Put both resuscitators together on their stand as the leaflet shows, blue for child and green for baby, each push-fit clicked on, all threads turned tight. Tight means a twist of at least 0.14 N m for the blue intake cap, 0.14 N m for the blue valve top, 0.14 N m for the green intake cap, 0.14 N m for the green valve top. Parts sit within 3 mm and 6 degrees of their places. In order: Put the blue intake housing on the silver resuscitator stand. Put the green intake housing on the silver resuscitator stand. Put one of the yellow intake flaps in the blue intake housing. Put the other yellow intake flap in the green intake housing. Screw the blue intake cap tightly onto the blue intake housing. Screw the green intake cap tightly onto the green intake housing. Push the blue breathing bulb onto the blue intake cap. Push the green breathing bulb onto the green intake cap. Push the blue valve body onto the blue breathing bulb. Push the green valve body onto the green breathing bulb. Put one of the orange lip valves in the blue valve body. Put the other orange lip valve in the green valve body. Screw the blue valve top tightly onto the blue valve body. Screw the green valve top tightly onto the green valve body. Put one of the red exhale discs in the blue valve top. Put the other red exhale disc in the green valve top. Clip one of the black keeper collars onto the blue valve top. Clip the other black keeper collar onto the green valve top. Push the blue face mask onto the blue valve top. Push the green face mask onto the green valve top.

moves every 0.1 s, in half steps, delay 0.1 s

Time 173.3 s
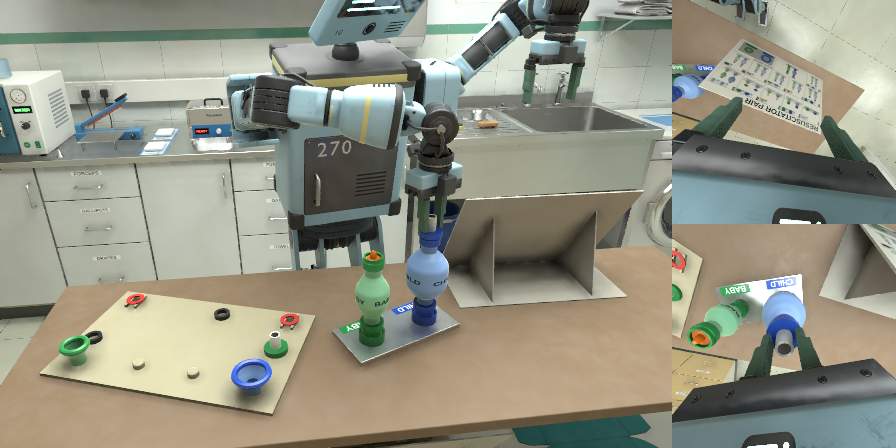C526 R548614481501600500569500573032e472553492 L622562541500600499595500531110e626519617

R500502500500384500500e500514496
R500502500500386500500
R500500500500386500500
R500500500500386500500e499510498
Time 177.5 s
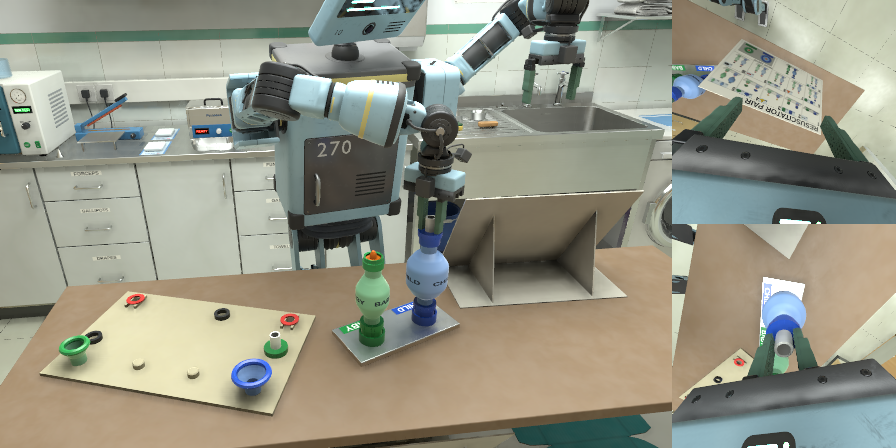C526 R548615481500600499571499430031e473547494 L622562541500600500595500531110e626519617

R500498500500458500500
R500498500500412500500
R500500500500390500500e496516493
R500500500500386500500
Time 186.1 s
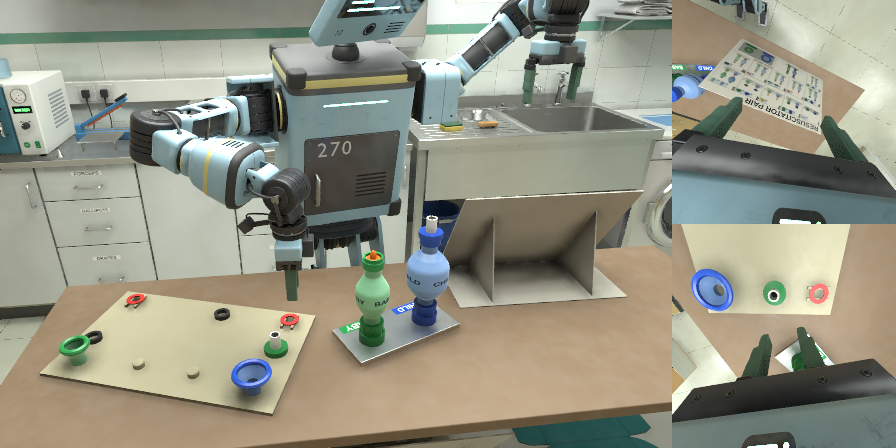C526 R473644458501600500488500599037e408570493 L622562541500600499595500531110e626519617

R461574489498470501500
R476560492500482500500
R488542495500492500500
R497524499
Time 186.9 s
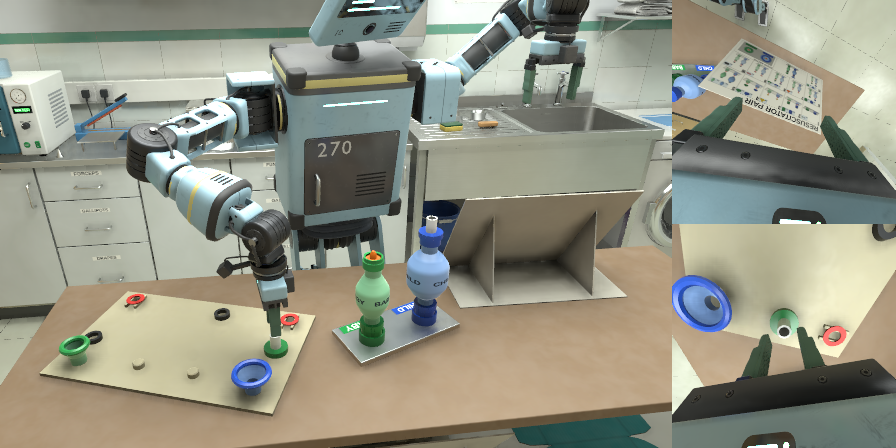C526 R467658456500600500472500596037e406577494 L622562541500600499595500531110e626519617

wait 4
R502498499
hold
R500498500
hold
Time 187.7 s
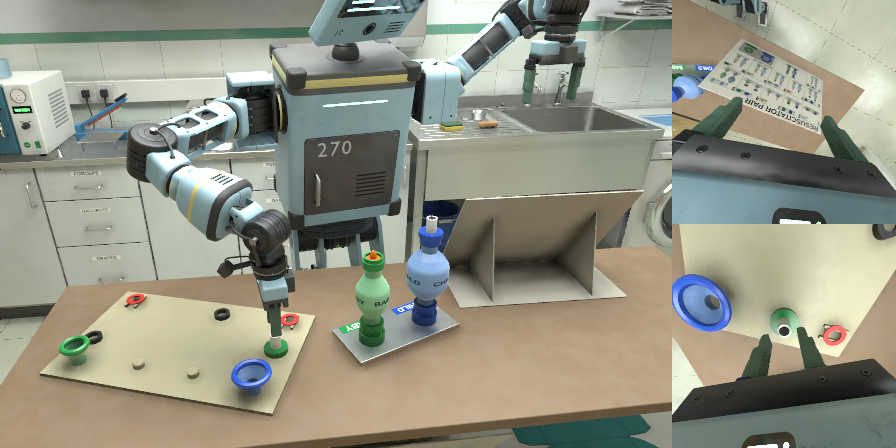C526 R467658456500600500472500596037e406577494 L622562541500600499595500531110e626519617

hold
R500524500
R500548500500498500500
R498554501
R500544500e512514496
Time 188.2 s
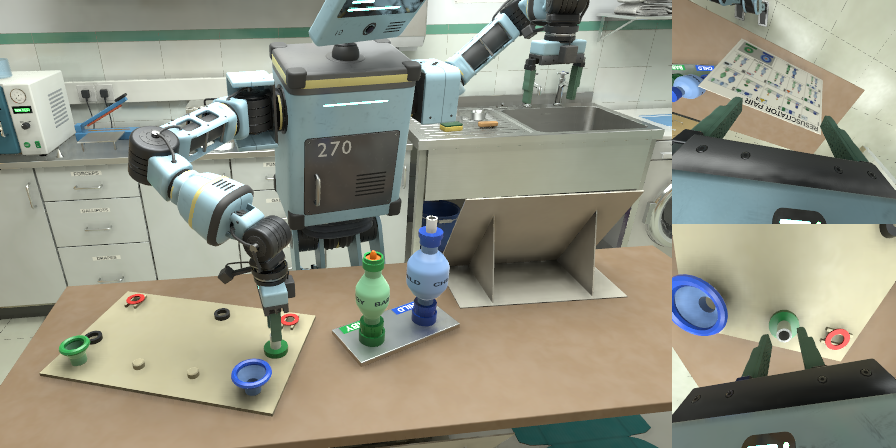C526 R467664456500600500472500596037e407581493 L622562541500600500595500531110e626519617

R500528500
R500510500
R500504500
hold
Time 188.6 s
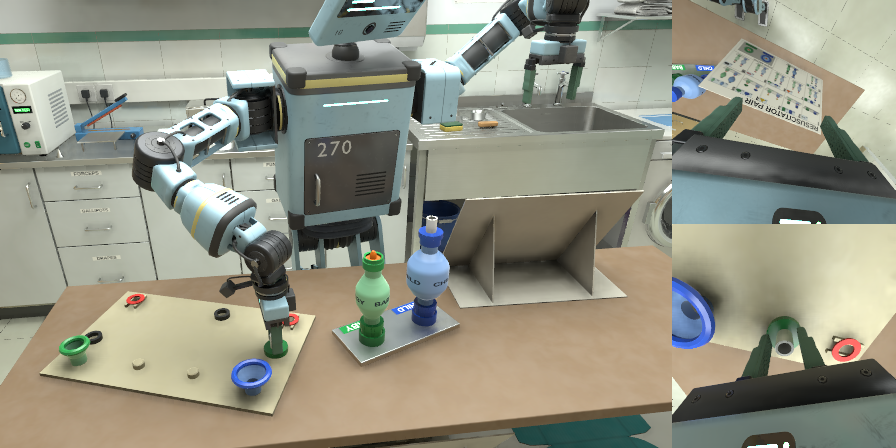C526 R467669456500600500471500596037e409582493 L622562541500600499595500531110e626519617

hold
hold
R500500500500500500463
hold
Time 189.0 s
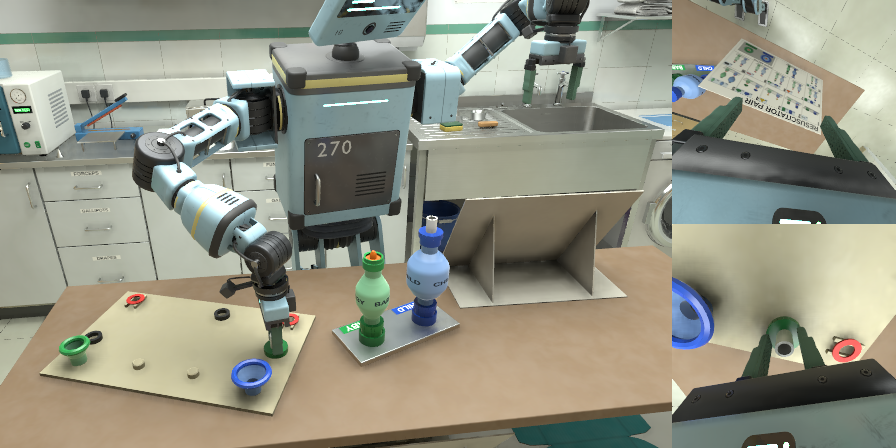C526 R467670456500600500471500596035e409582493 L622562541500600499595500531110e626519617

hold
hold
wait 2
R508484503500492500500
R518466504500480500500
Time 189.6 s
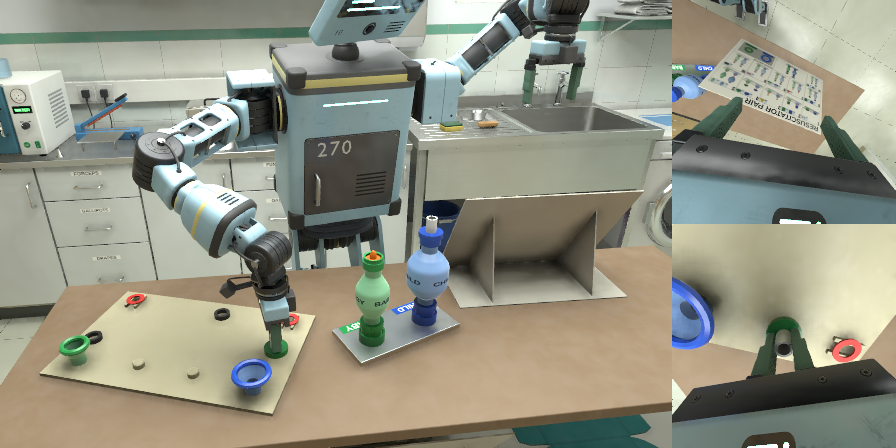C526 R467669456500600500471500596020e409581493 L622562541500600499595500531110e626519617

R537446506500460500500
R554434509500442500500
R558418509500438500500
R555408508500440500500e529454487
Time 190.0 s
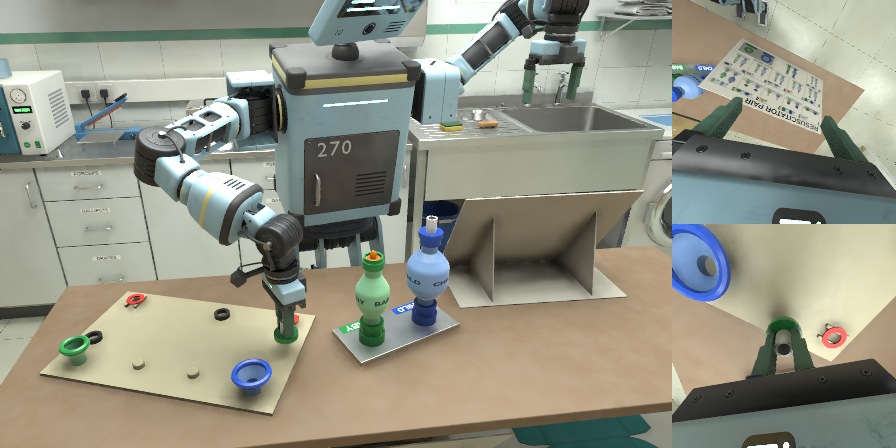C526 R476657457500600500441500581020e412576491 L622562541500600499595500531110e626519617

R552402510500442500500
R550404511501444502500
R552404510501444502500
R553404507500442500500
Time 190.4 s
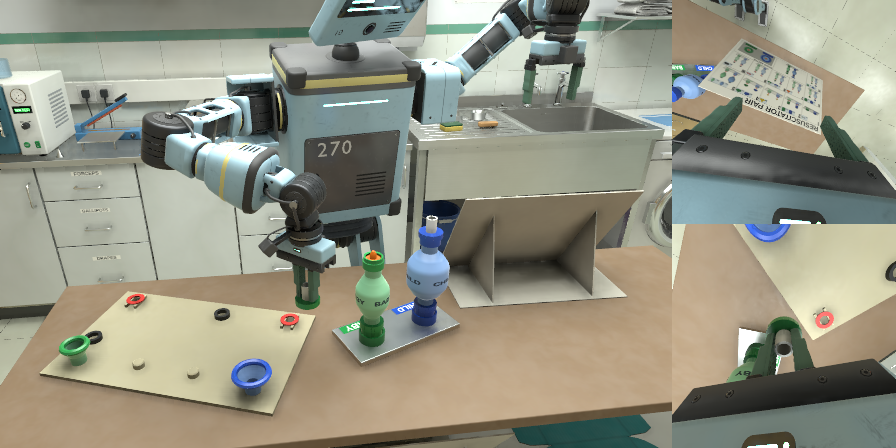C526 R487636459500600500413500548020e419566489 L622562541500600500595500531110e626519617

R555408508500438500500e542456494
R561410510500432500500e551456494
R568420510500428500500e558464495
R571436511502424499500e563474495
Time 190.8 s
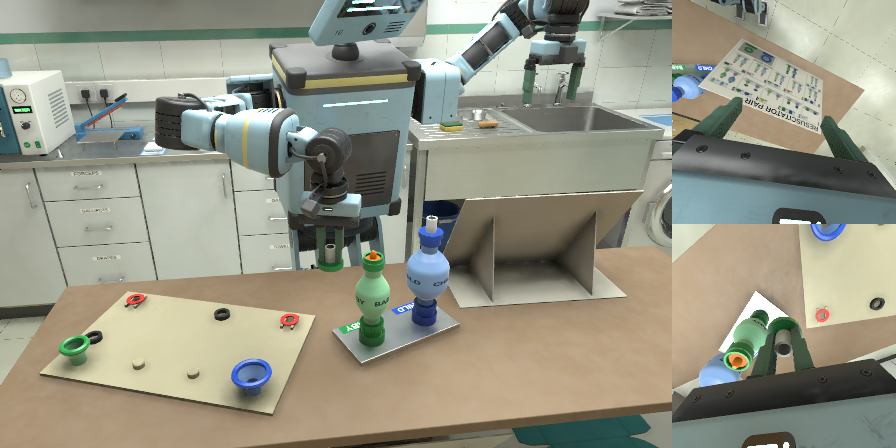C526 R500616461500600499400500502020e430558487 L622562541500600500595500531110e626519617

R569464512502424499500
R565490510500428500500
R549512509500444500500
R531522504499466498500
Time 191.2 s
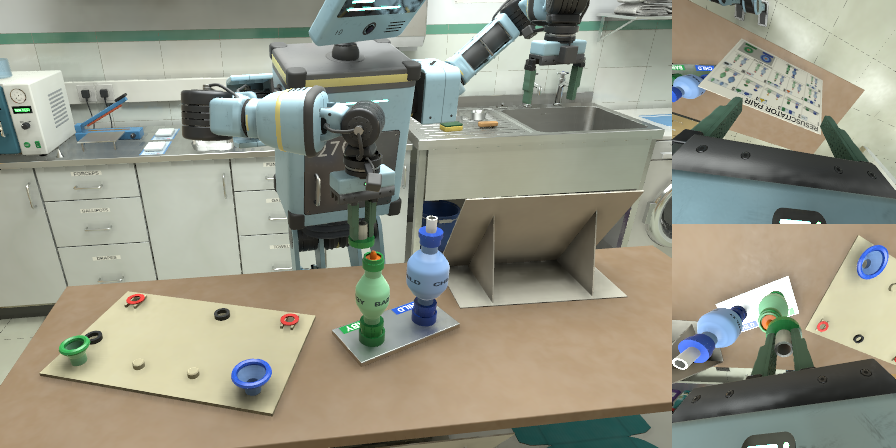C526 R514610463500600500413500450020e442557486 L622562541500600500595500531110e626519617

R514520502499482498500
R505510502
R501504502
hold
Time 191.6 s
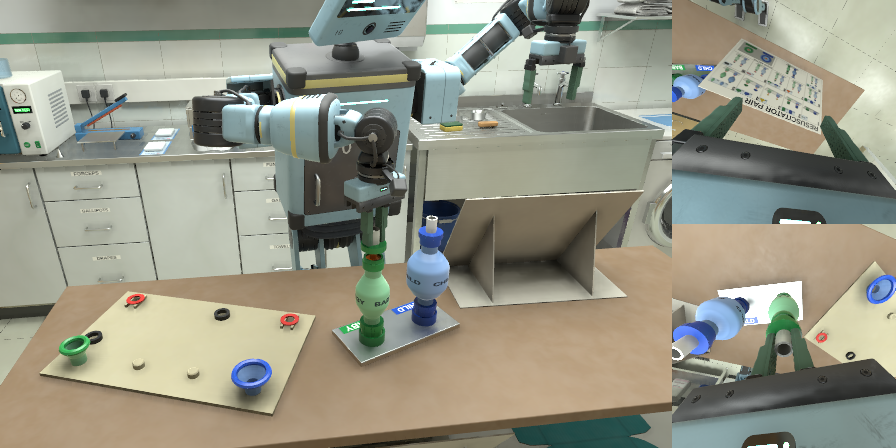C526 R517613464500600500420500441020e444559486 L622562541500600499595500531110e626519617

hold
hold
R499502498
R500506500
R500510500
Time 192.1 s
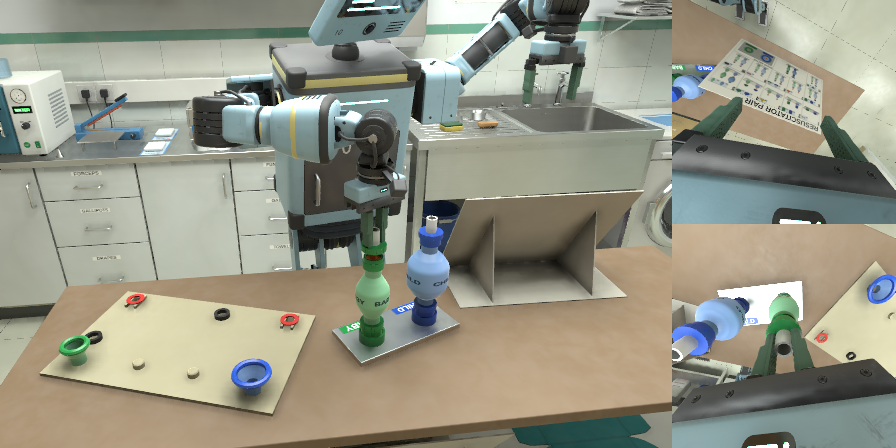C526 R517614464500600500419500441020e444559486 L622562541500600499595500531110e626519617

R500512500
R500510500
R500510500
R500510500
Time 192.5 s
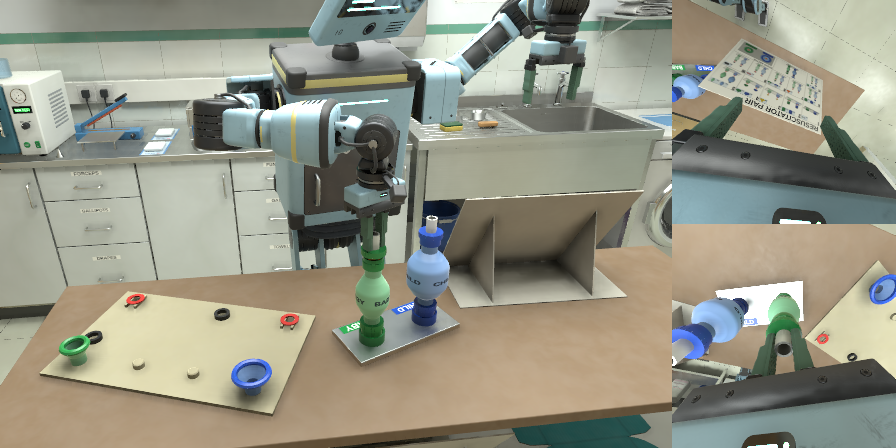C526 R517616464500600500419500441020e444561486 L622562541500600499595500531110e626519617

R500510500
R500510500e500498500
R500508500
R500504500
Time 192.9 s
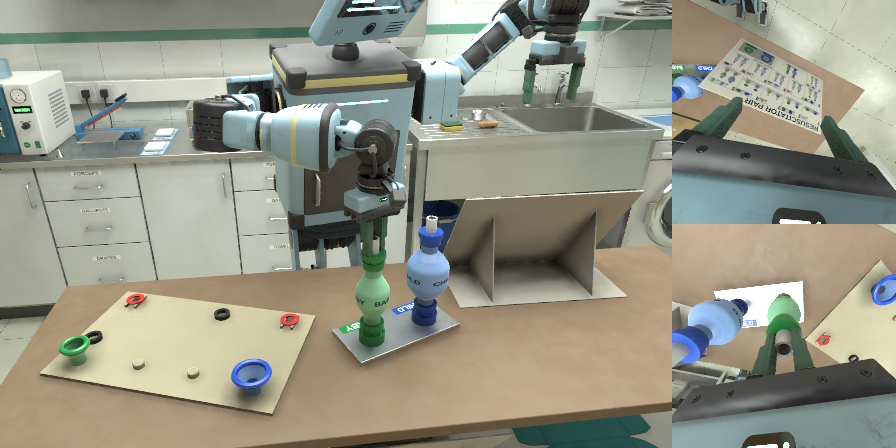C526 R517618464500600500419500441020e444561485 L622562541500600499595500531110e626519617

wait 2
R500508500
R500510500500508500500
R500512500500546500500
R500512500500590500500e500498500
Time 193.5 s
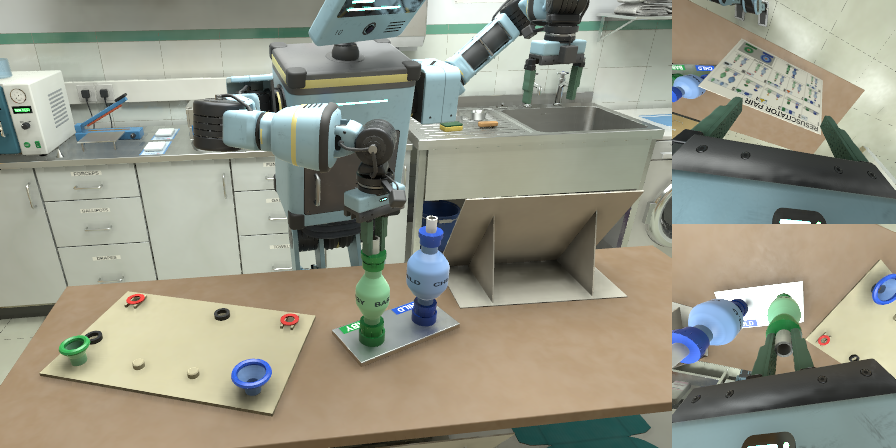C526 R517618464500600499416500446020e444561486 L622562541500600499595500531110e626519617

R499512498500612500500e501492502
R499512498501616502500e500494500
R497512499501618502500e500496500
R497512499500618500500e500496500
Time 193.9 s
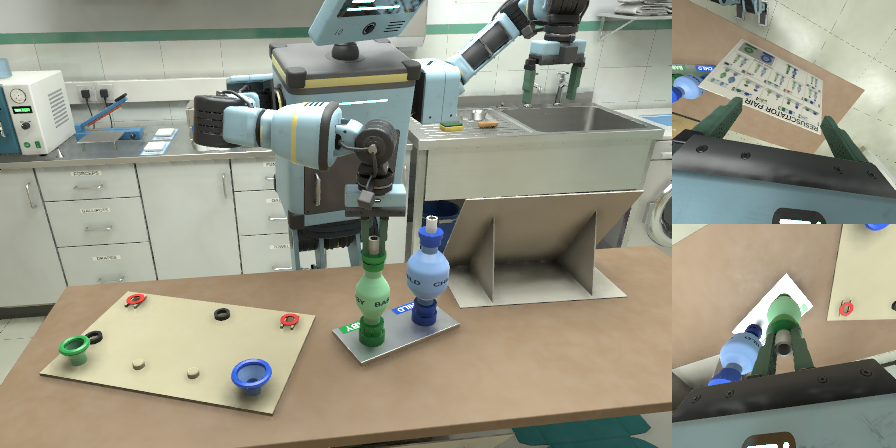C526 R518618463500600500403500524020e444559486 L622562541500600500595500531110e626519617

R497512499500616500500e499492503
R497512499501616502500e503494501
R498512501501618502500e503494501
R498512501501618502500e503492501
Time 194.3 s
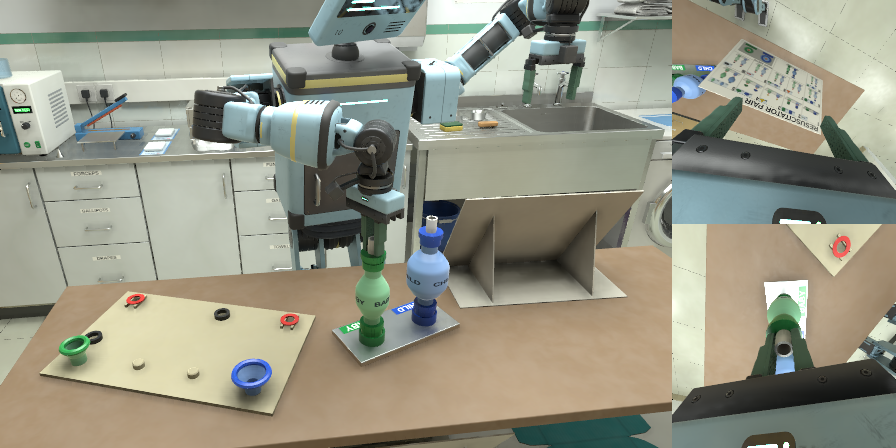C526 R517618464500600499454501589020e444556486 L622562541500600500595500531110e626519617

R497512499500618500500e501492502
R497512499500616500500e504492503
R497512499503618501500e504492503
R498512501503618501500e505490502
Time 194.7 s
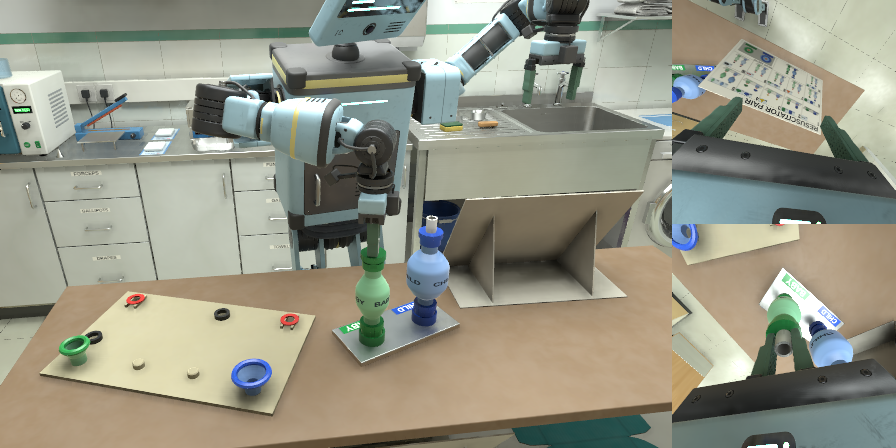C526 R517618464500600499527501596020e444554487 L622562541500600499595500531110e626519617

R498512501501618502500e504490503
R498512501501618502500e504490503
R498512501500616500500e504490503
R498512501500616500500e506488504
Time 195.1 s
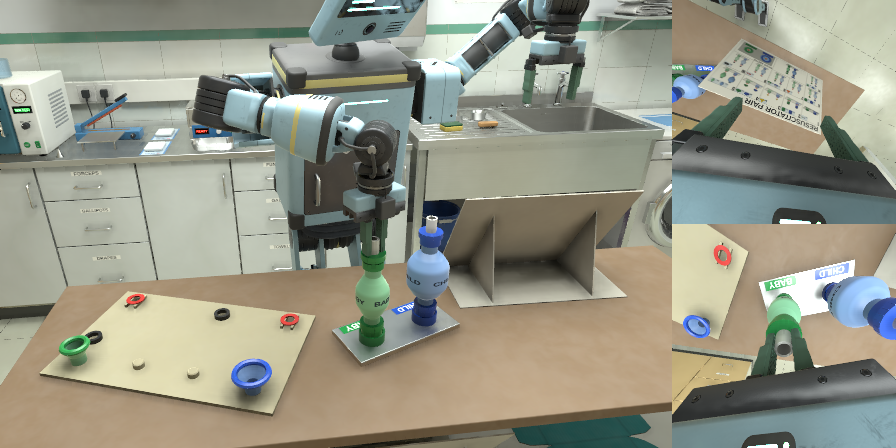C526 R517618464500600499595500531020e445550488 L622562541500600499595500531110e626519617

R500512500502618499500e507486505
R500512500503618501500e509488504
R500512500501618502500e506490504
R498512501500610500511e506488504
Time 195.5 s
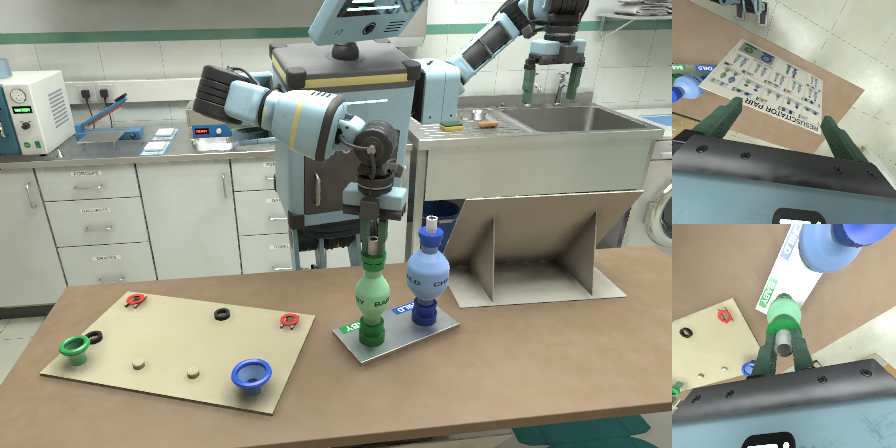C526 R517618464500600499585500448020e447547489 L622562541500600499595500531110e626519617

R498506501500568500500e502490504
R498498501502518499500
R499498498502458499500
R499498498500410500500e496512496
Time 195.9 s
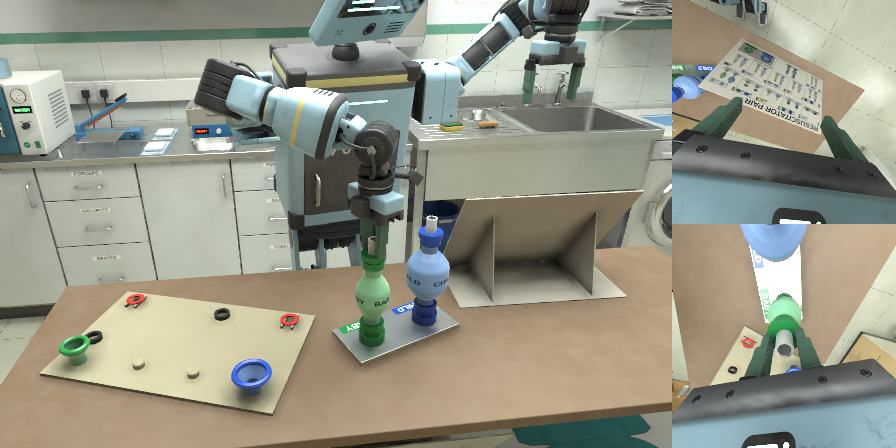C526 R517618464500600500562500422031e447546489 L622562541500600500595500531110e626519617

R500500500500390500500
R500500500500386500500
R500502500500384500500e496516496
R499500498500384500500
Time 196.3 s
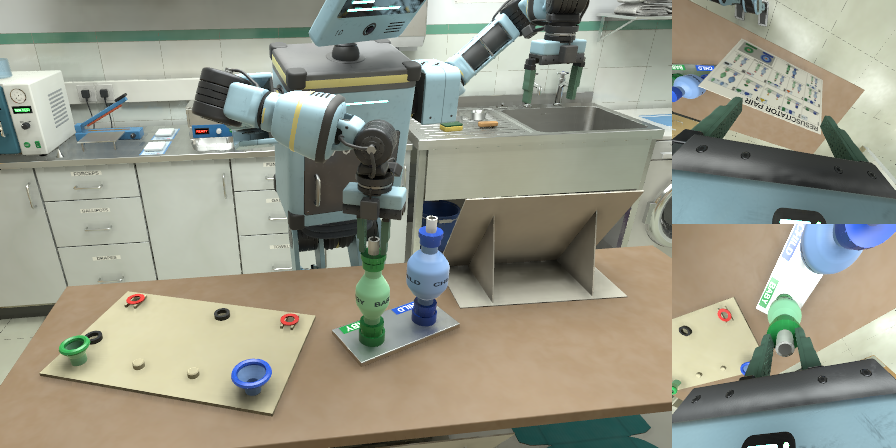C526 R517618464500600500600500491031e445550488 L622562541500600499595500531110e626519617

R500500500500386500500
R500502500500384500500e497516495
R500502500500386500500
R500500500500386500500e496512497
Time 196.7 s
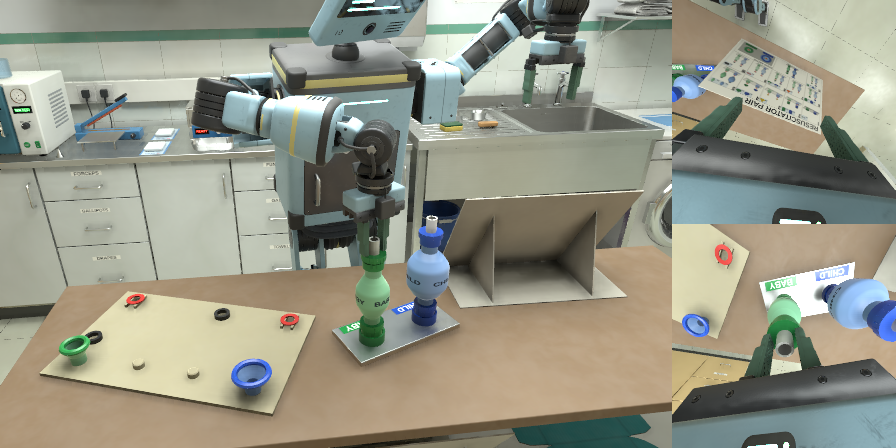C526 R517618464500600500579500561031e445552487 L622562541500600499595500531110e626519617

R500502500500384500500
R500502500500384500500e501512497
R500502500500384500500
R500500500500386500500
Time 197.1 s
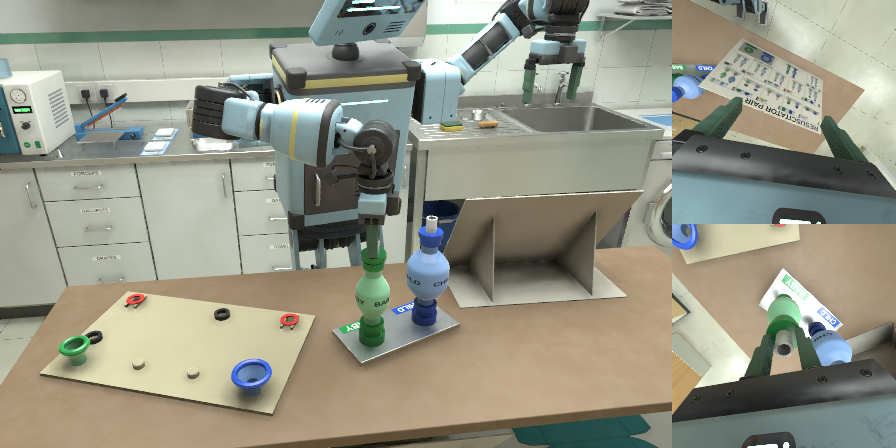C526 R517618464500600500494500600031e444556486 L622562541500600499595500531110e626519617

R500502500500386500500e501510497
R500500500500384500500
R500500500500386500500
R500502500500386500500e501510497
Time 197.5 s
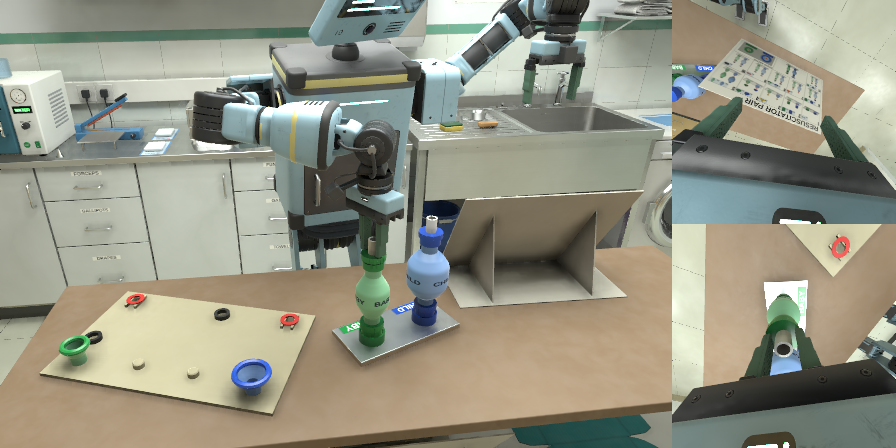C526 R517618464500600500421500562031e444559486 L622562541500600499595500531110e626519617

R502502499500384500500
R501500502500390500500
R500502500500424500500e500504500
R500502500500460500468
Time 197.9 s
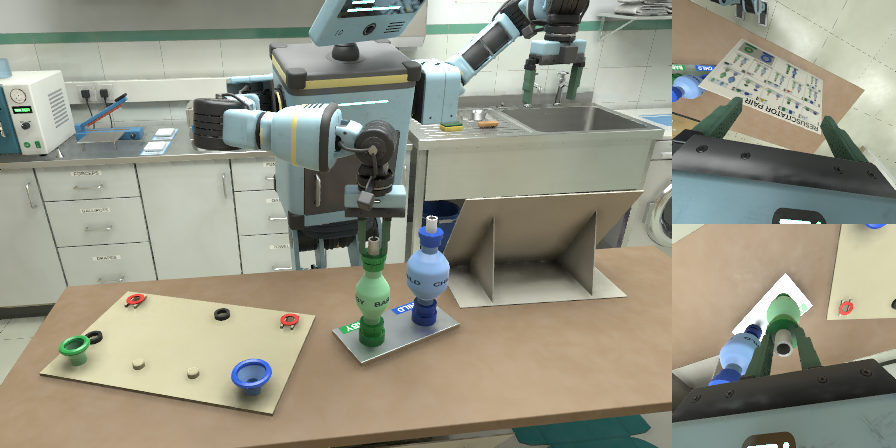C526 R517618464500600500401500486031e444561485 L622562541500600499595500531110e626519617

R500500500500484500500
hold
hold
hold
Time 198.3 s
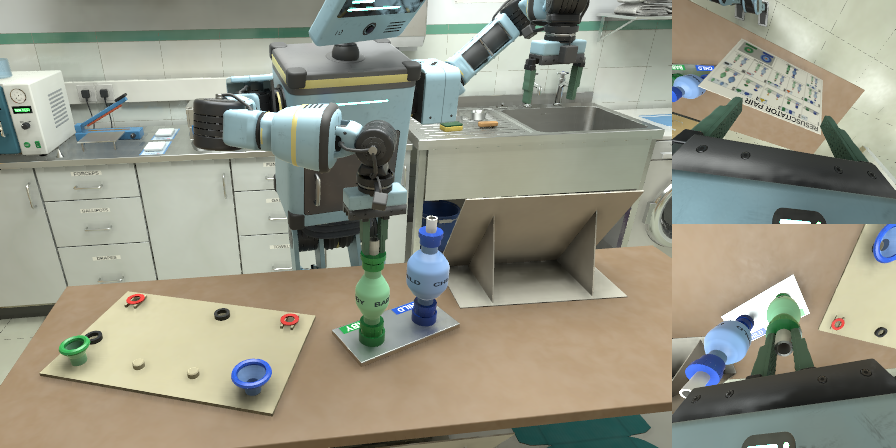C526 R517618464500600500403500475021e444560486 L622562541500600499595500531110e626519617

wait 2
R500508500
R500512500500508500500
R500512500500548500500
R499512498500592500500e500498500
R499514498500614500500e500492500
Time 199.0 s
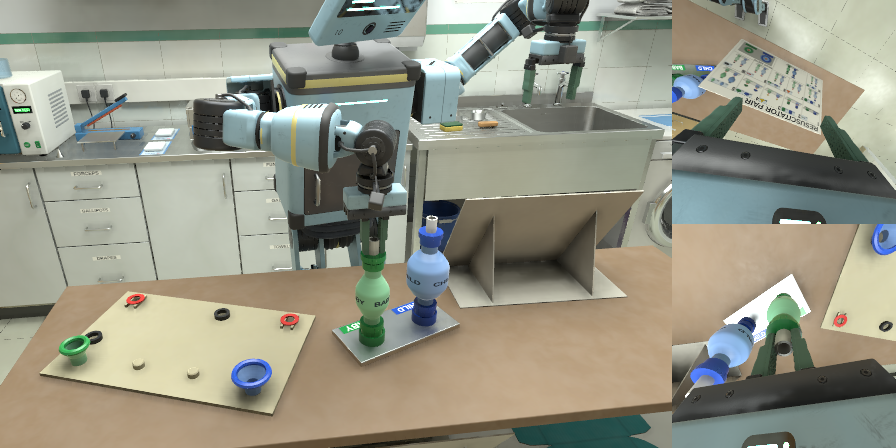C526 R517618464500600500401500489021e444561486 L622562541500600499595500531110e626519617

R499514498500618500500e501492502
R500512500498618501500e503496501
R499512498499618503500e503494501
R499514498501620502500e503494501
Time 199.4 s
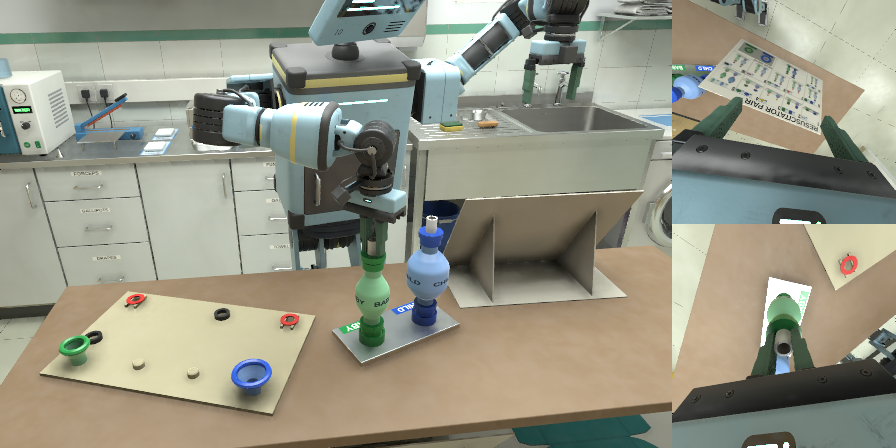C526 R518619464500600499434501575021e444558486 L622562541500600499595500531110e626519617

R497514499500620500500e498494501
R497512499500618500500e501492502
R497512499501618502500e503492501
R497514499501620502500e505492502
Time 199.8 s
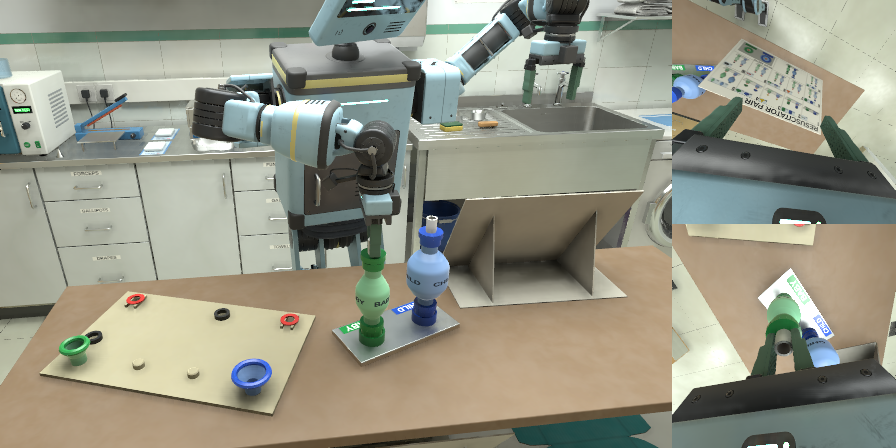C526 R517619464501600499515501599021e444555486 L622562541500600499595500531110e626519617

R498514501501618502500e504492503
R498514501501620502500e504490503
R497514499501618502500e505490502
R497514499503618501500e504490503
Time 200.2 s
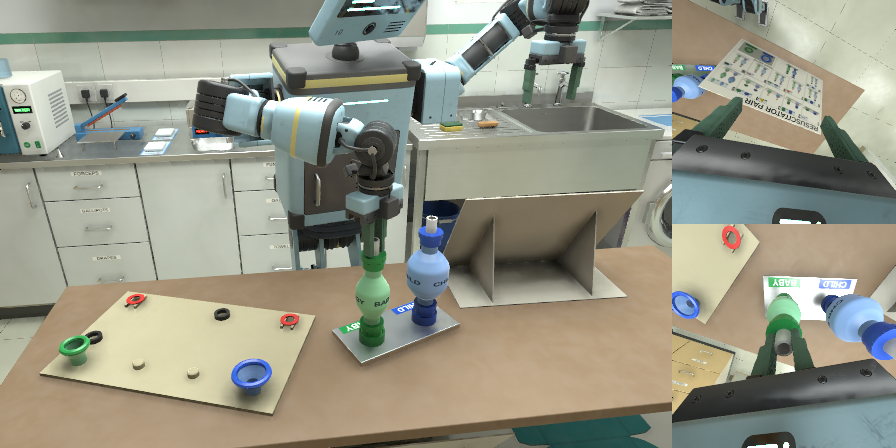C526 R518619464500600499585500552021e445552487 L622562541500600500595500531110e626519617

R498514501503618501500e504490504
R498514501501620502500e507486505
R498514501501620502500
R498514501502618499500
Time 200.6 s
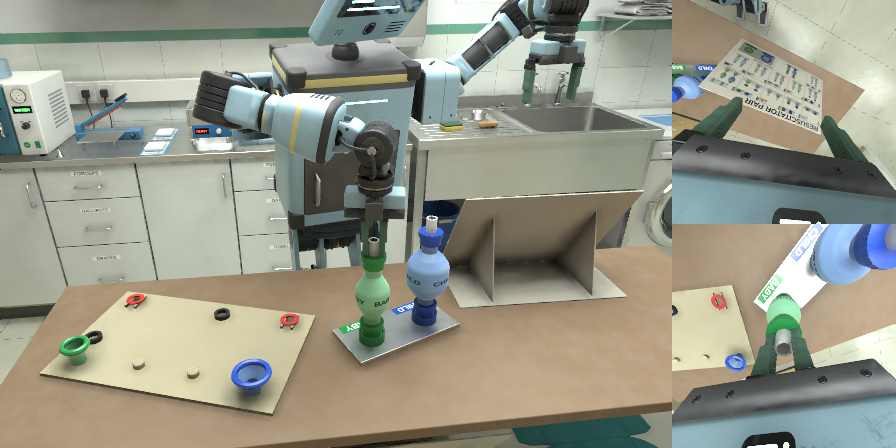C526 R517619463500600499595500469021e447549488 L622562541500600499595500531110e626519617

R498512501502610499511e504488504
R498506501502570499500
R500502500500520500500
R500498500500458500500
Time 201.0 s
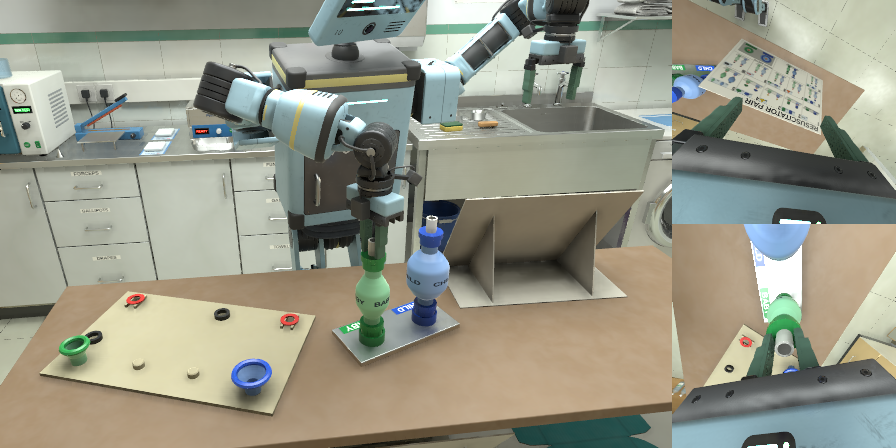C526 R517619464500600500559500420031e447546489 L622562541500600499595500531110e626519617

R501498502500410500500
R498500501500390500500e495516494
R500500500500386500500
R500500500500386500500
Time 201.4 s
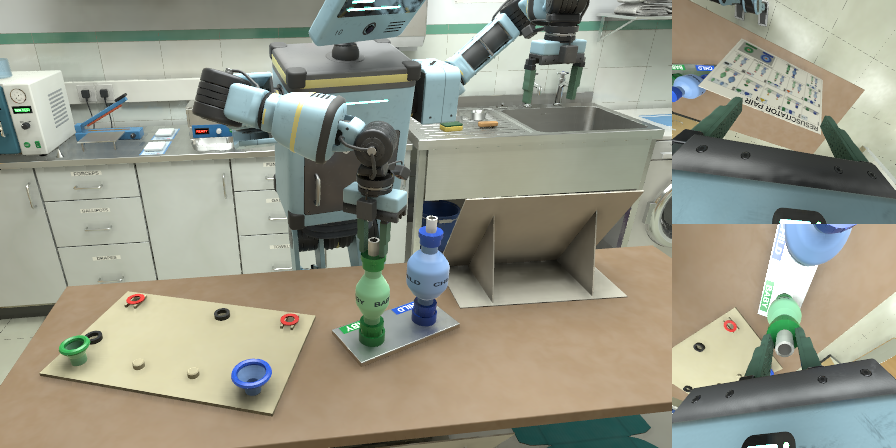C526 R517619464500600499592500460032e446549488 L622562541500600499595500531110e626519617

R500500500501384502500e498516496
R500502500501384502500
R502502499500386500500e498512496
R500502500502386499500
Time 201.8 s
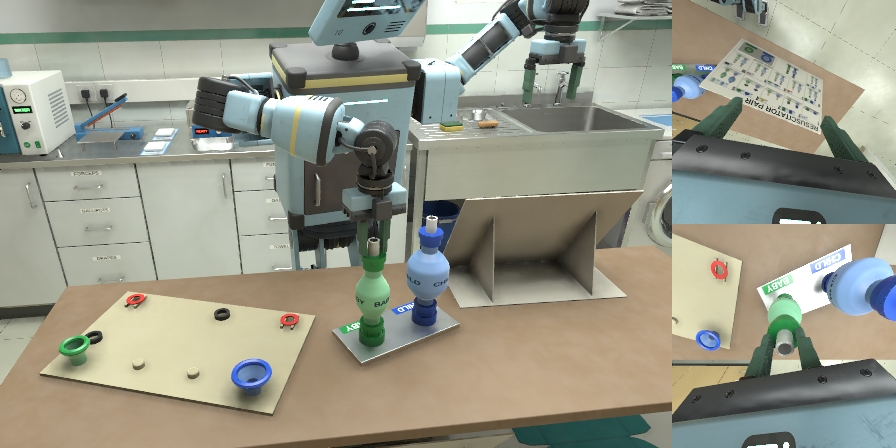C526 R517619464500600499585500553032e445553487 L622562541500600499595500531110e626519617

R500500500500384500500
R500500500500386500500e499510498
R500502500500386500500
R500502500500386500500
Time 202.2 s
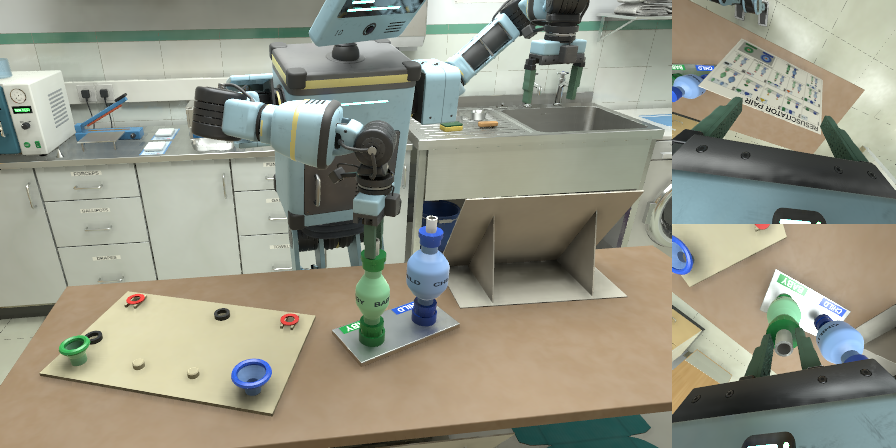C526 R517619464500600500516500599032e444556486 L622562541500600499595500531110e626519617

R500502500500386500500e496512497
R500500500500384500500
R500500500500384500500e501508497
R500502500500384500500
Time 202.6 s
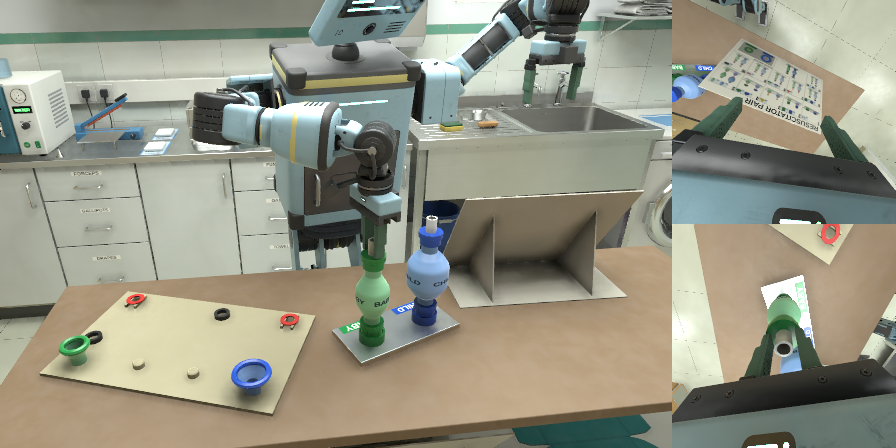C526 R517619464500600500436500577032e444559486 L622562541500600499595500531110e626519617

R500500500500386500500e500508500
R500500500500386500500
R500500500500390500500
R500506500500422500500e501506497
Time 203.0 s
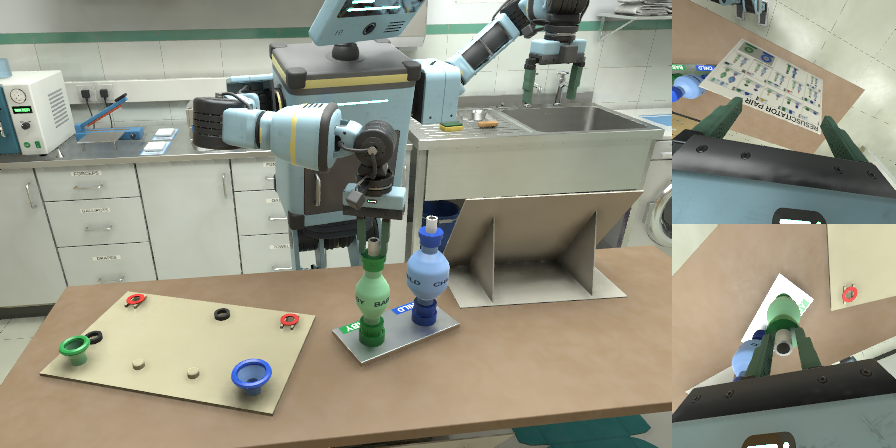C526 R517618464500600500400500503032e444561485 L622562541500600499595500531110e626519617

R500502500500460500468
R500502500500484500500
hold
hold
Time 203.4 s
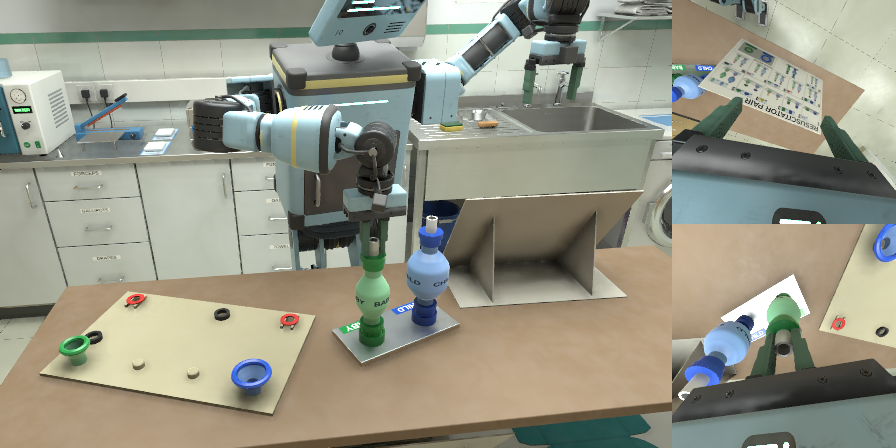C526 R517619464500600500403500475021e444561485 L622562541500600499595500531110e626519617

R500500500
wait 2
R500508500
R500516500500508500500
R500522500500548500500
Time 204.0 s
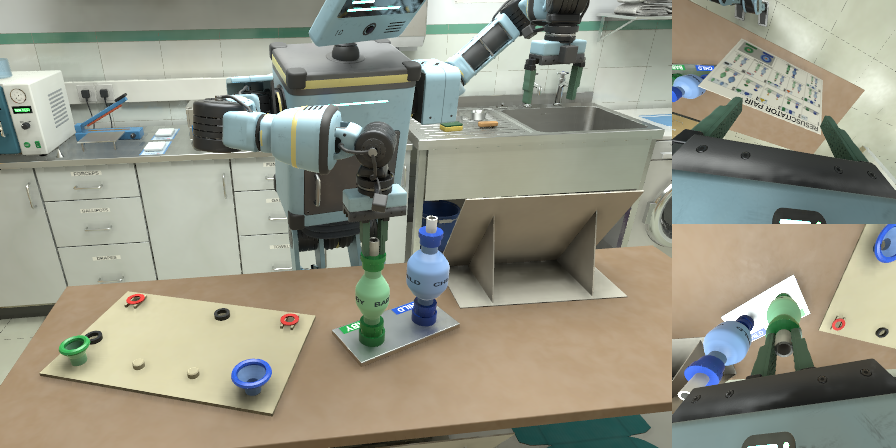C526 R517619464500600500403500475021e444561485 L622562541500600499595500531110e626519617

R499528498500592500500e500504500
R499532498500614500500e502504499
R497538499501618502500e501506497
R497538499501618502500e501508497
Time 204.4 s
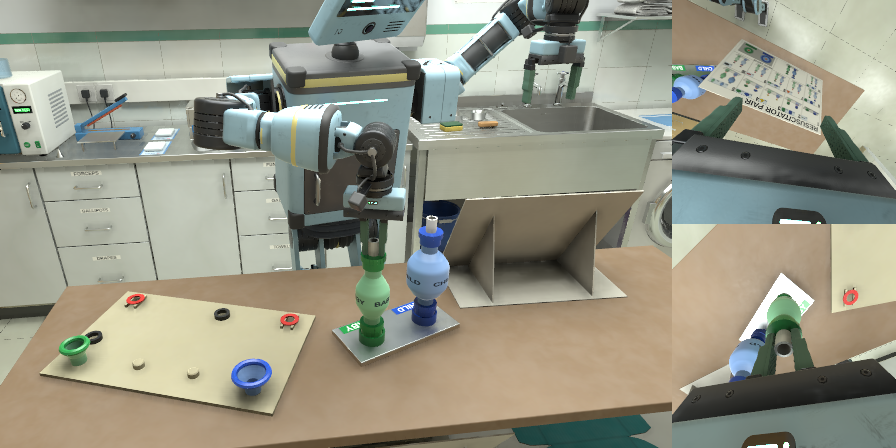C526 R518619464501600499408501540021e444560486 L622562542500600499595500531110e626519617

R497538499501620502500e499508498
R497538499501618502500e499508498
R497538499502620499500e499506498
R496538500502620499500e497506499
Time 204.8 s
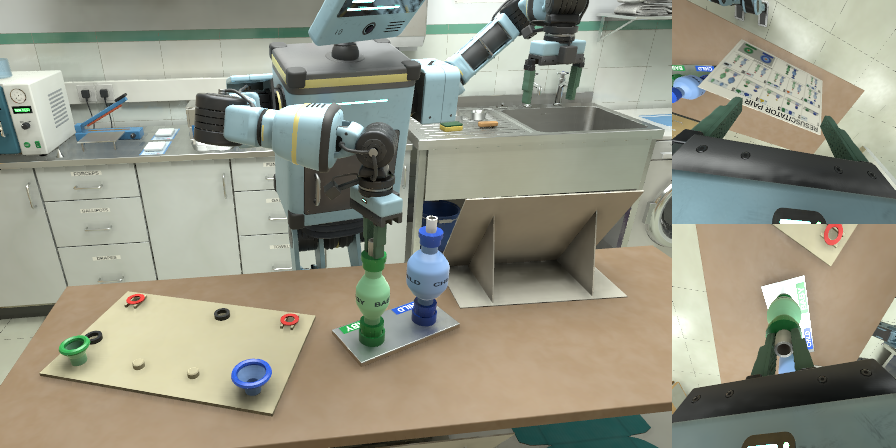C526 R518619464500600499472501596021e445558486 L622562542500600500595500531110e626519617

R497538499502618499500e499506498
R497538499503618501500e501506497
R497538499503620501500e502504499
R496538500500620500500e500504500
